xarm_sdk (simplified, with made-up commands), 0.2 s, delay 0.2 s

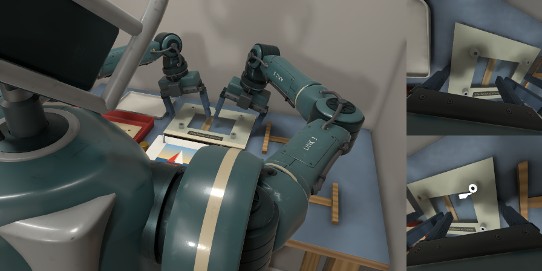R 593 -121 33, 0 28 -96, -1 -96 -28, 102. L 595 14 32, 0 -30 -96, 0 -96 30, 102. Base. Camera -209 -267 546, 79 24 -57, 30 -95 2
right.set_servo_cartesian([593.5, -120.8, 32.8, -163.6, -0.1, -0.5])
right.set_gripper_position(790)
left.set_servo_cartesian([595.1, 14.2, 32.3, 162.8, 0.2, -0.3])
left.set_gripper_position(789)
base.move(0.0, 0.0, 0.0)

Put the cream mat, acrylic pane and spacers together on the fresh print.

right.set_servo_cartesian([592.9, -115.2, 58.9, -163.0, -0.2, -0.2])
right.set_gripper_position(783)
left.set_servo_cartesian([594.7, 9.7, 59.2, 162.2, 0.1, -0.5])
left.set_gripper_position(783)
base.move(-0.2, 0.1, 0.0)
